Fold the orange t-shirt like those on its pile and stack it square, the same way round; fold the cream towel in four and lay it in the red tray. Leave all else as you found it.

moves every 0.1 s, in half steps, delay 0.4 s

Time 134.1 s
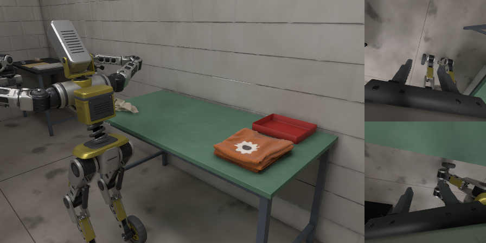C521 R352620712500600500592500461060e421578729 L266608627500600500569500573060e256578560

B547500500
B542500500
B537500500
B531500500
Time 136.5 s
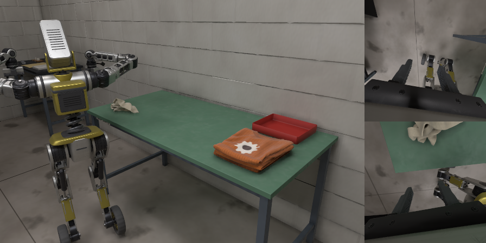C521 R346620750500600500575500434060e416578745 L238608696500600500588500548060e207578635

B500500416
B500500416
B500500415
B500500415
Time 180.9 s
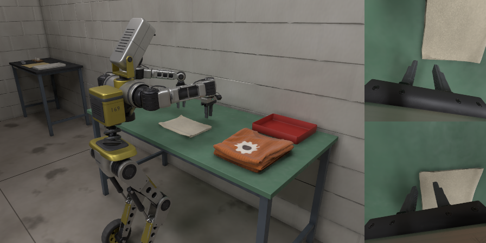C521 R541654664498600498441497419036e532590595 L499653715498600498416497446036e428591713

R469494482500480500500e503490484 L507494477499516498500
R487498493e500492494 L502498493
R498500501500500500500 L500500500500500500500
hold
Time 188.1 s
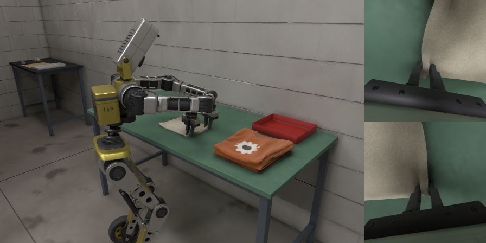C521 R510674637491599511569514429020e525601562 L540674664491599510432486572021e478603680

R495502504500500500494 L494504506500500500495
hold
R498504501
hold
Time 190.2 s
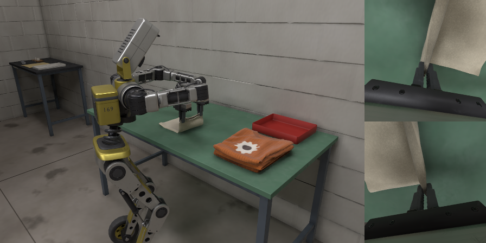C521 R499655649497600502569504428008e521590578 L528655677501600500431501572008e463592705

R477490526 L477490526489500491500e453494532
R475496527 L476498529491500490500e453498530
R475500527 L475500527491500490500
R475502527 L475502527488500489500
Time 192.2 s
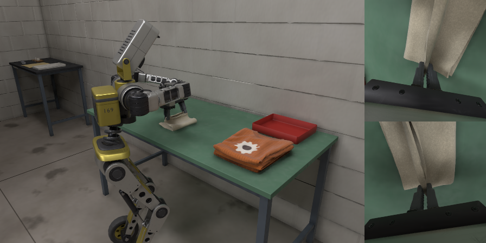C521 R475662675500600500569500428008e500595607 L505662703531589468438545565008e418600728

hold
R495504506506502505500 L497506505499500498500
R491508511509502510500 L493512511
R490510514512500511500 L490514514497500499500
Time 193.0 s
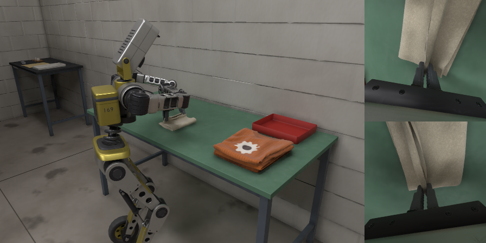C521 R473664678496600504569506428008e499608607 L502665706533588466439548564008e414601728

R489510512510500512500 L492512513499500496500
R492506507506500506500 L496508508
hold
hold
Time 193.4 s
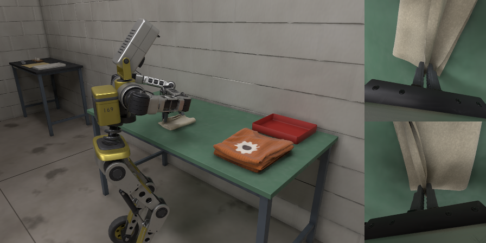C521 R470667681487598514568518429008e500612605 L500668709534587465440549563008e412602728

L501500502
R498500501501498502506 L501500502501498502505
R495498504504498505500 L497496505503498503500
R492496507506500506512 L494494508506500505512
R492496507507500508500 L490494509506500506500
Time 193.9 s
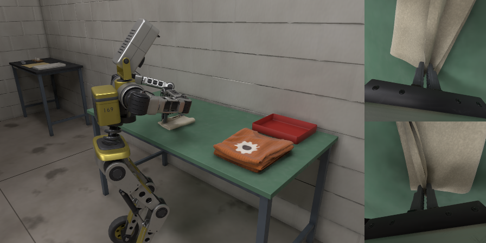C521 R469668682484597517567524430008e500614604 L499669710535586464441550563008e411602728

R492496509507500508514 L490496509506500506514
R492494509509500508500 L490494509506500506500
R492494509508500506500 L492494509506500506500
R495496506 L493496504504500505500
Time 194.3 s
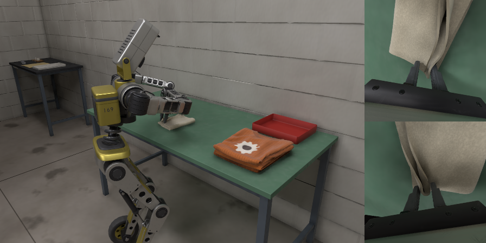C521 R468667683480596520567528431026e501615603 L498668711533588466439547564026e411602728

R499498503501500502500
R500500500 L500500500
hold
hold
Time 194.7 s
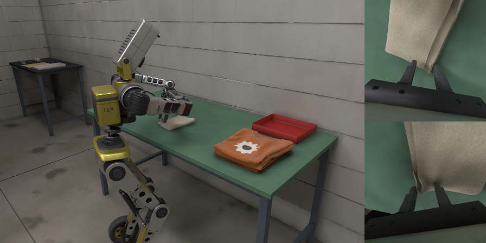C521 R466666685476594526565535433040e501616602 L497667713529591470437541566040e410600728

hold
R494484506509502508535 L497476503506500506520
R488464510515502514500 L495450504512500513500
R495446497507504510500 L499434498514500512500e515472501
R505434482496508501500 L506436492512500511500
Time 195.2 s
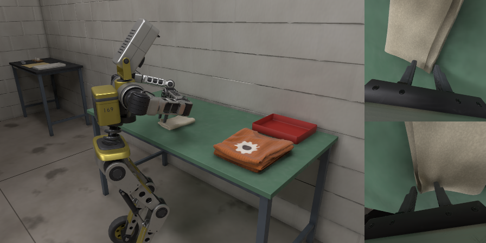C521 R466666685475593525565536433040e501617602 L496667713528591471437541566040e411600728

R511426469491508497500e520464491 L510440486512500511500
R517428461490508495500e522466489 L511448482510500512500
R518440459491512497500 L510462480509500510500
R520452456489516497500 L509478482509500508500
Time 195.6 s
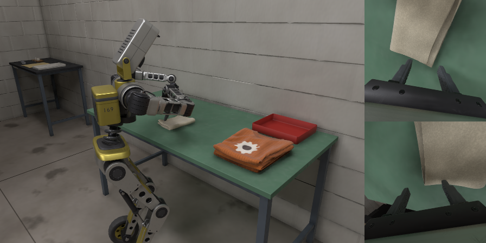C521 R465658685470590531561543433075e504616600 L496657713521595478434530569060e412597728

R522460451488516495500 L509486482506500506500
R524464444488518495500 L507490483506500506500
R527466439488520495500 L505490482506500505500
R528468437488520495500 L504490480506502505500
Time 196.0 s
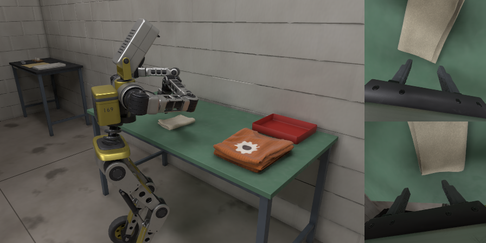C521 R469643677475593527556537426075e508609597 L498647710514598486432520571060e418593728

R529470432488518495500 L504492480504500505500
R532470429489518497500 L503494478504500507500
R533474426489520497500 L502494479506500506500
R533476425488520495500 L502494479506500506500
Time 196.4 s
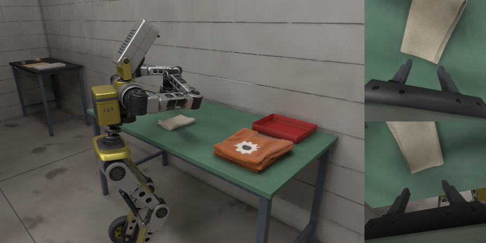C521 R474636664482596522546528416075e514603591 L499644706510599490431514571060e423591727

R532480423486518496500e524466442 L500496479506500505500
R532480423486518496500e522462438 L500496479506500505500
R533484425488520495500e517464436 L502496479506500505500
R531486425488520495500e514460433 L502498479506500506500
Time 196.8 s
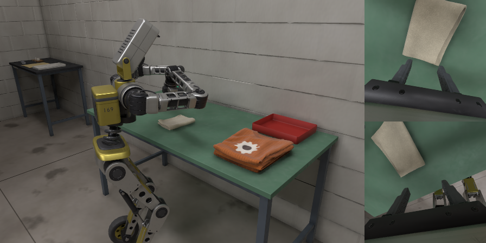C521 R481630649487598517533520408075e520599581 L500643701506600494431508572060e427590726

R531488427491520497500e509464430 L502500480504500507500
R528488430493520498496 L502500480504500505497e522490491
R528492428494520500500 L502504479504500505500
R528492428496520499500 L502504479505500503500
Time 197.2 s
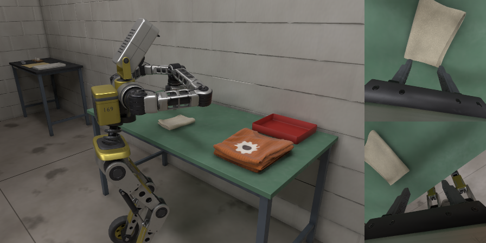C521 R488626632493599510520511403075e524592568 L500642697502600499431502572060e432589725

R528494430496522499500e496492422 L500506481506500505500
R526492431496522499496e489478420 L502508480504500505500
R526492431497522497500e484480417 L502510480504500505500
R528494428497522497500e481496420 L502510479503500503497
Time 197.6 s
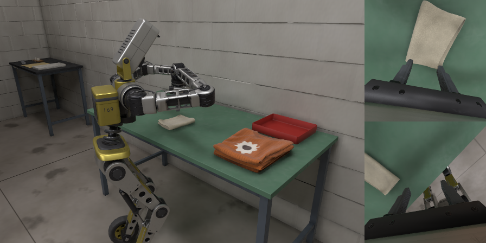C521 R494623617495600506505506400071e526587552 L501642692498600502431497572057e436587723

R528494428496522499500e477500421 L500510479503500503500
R528494428496522499496e473504422 L500512479506500505495
R527496426496522499500e468508426 L500516481506500505500
R527496426497520499500e462508426 L502516480504500505500
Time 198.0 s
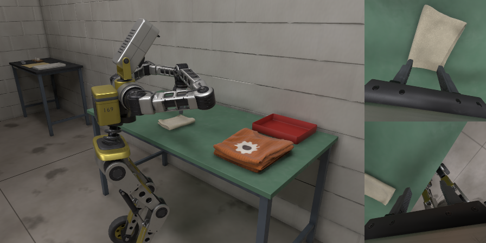C521 R500622601497600505489504401067e523584535 L501644688495600505431492572057e441587721

R527496426497520499500 L500518481503500503500
R527496426496522499496 L500518479505500503500
R527498426496522499500 L500520479506500505500
R524500431497520497500 L500518481504500505500
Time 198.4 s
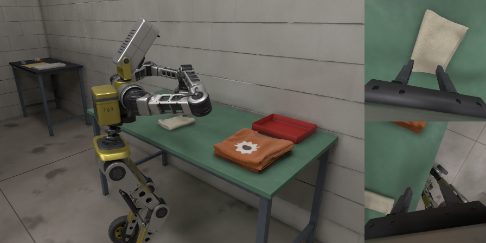C521 R505621586498600502472502404063e517585518 L501647684492599509431488571052e445588719

R515500455497512499500 L500512487501500502497
L499504496
L500502500500500500500
L501500502
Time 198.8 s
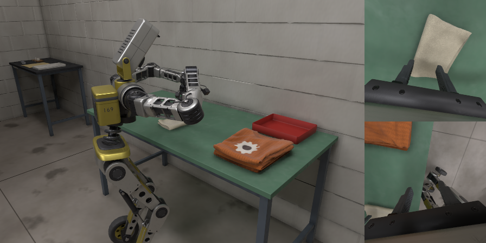C521 R511620570499600501458500409059e508588503 L501651679489599512432483571052e449589716

hold
hold
L500502500501486497500
L497504499503470495500
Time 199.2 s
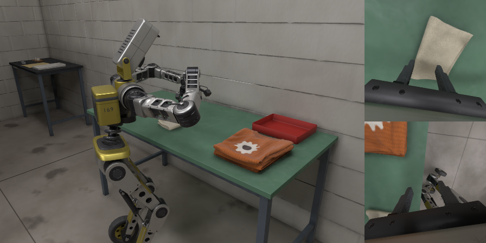C521 R512620566500600500455500411059e504588498 L501652678488599512432483571049e451590715

L497504499505462494500
L500504500505462494500
L500504500505462496500
L498506501505462496500
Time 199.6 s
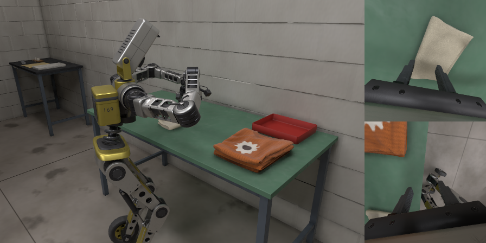C521 R512620566500600500455500411059e504588498 L501652678488599512427483566049e451590715

L498506501505462494500
L500504500505462494500e500498500
L499504498505462494500
L499504498505464494500
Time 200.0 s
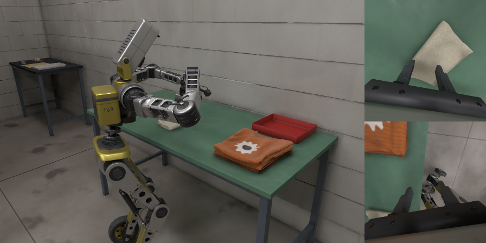C521 R512620566500600500455500411059e504588498 L501653678488599513410484542049e451590716

L498506501505464494500
L500506500505462494500
L500506500505462494500
L500506500505464494500e500498500
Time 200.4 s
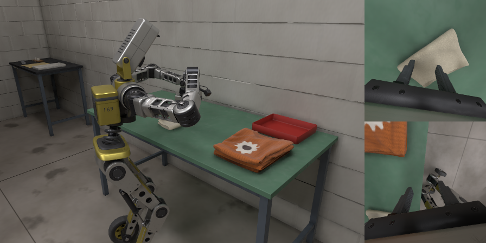C521 R512620566500600500455500411059e504588498 L500654678489599513402487514049e451591716

L497506499505464494500
L497506499505462494500
L500506500505462494500
L500506500505462494497
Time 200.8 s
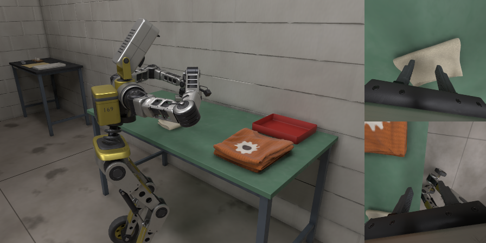C521 R512620566500600500455500411059e504588498 L500656678490599513401491486049e450592716

L500506500505462494497
L498506501505464494500
Re500502500 L498506501505464494500e502498499
L499506498505462496500
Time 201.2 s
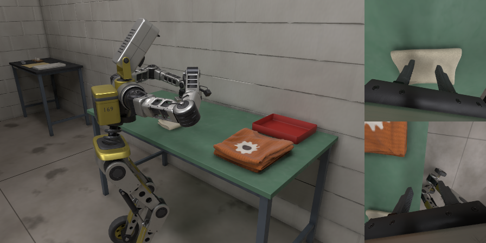C521 R512620566500600500455500411059e504588498 L500657678490599514409497459049e450592716

L499506498505462494500
L500506500505462494500
L498506501505464494500
L500506500505464494500
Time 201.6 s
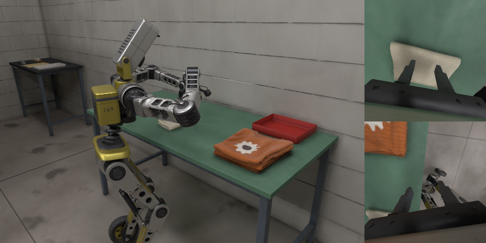C521 R512620566500600500455500411059e504588498 L500658678490598514424502435046e450592716

L500508500505462494500
L500508500505462494500
L500508500505464496500e504500499
L500508500505464496500e505498496
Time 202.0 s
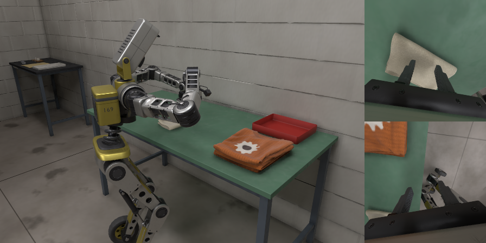C521 R512620566500600500455500411059e504588498 L500660678490598515445507417046e451593715

L500506500506462494500
L497508499506462494500
L497508499505464494500
L499508498505464494500
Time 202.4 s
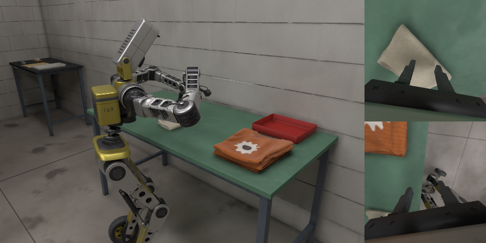C521 R512620566500600500455500411059e504588498 L500661678489598516471512405046e451594715

L500508500505462494500
L500508500505462494500
L500508500505462494500
L500508500505464494500
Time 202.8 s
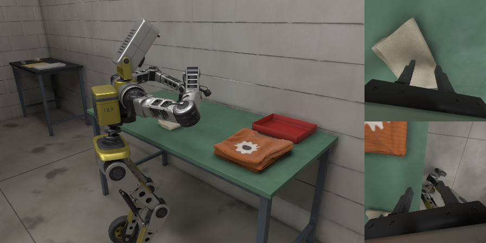C521 R512620566500600500455500411059e504588498 L499663678489598517498517401046e452595715

L500508500506464494500e505500496
L500508500507462496500e505500496
L499508498505462494500e505500496
L497512499505466494500e500504500
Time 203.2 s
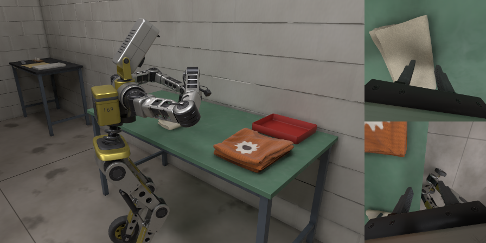C521 R512620566500600500455500411059e504588498 L499665678488598517527520406046e452596714

L500518500503480497500
L500524500
L500526500500498500500
L500522500
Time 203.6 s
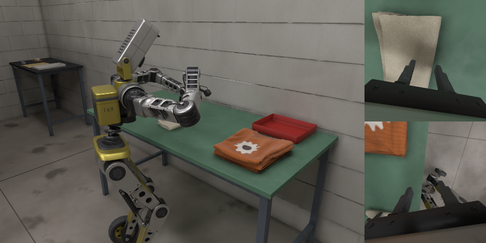C521 R512620566500600500455500411059e504588498 L499667677487598518553522418046e453597714

L500516500
L500512500
L500508500
L500506500
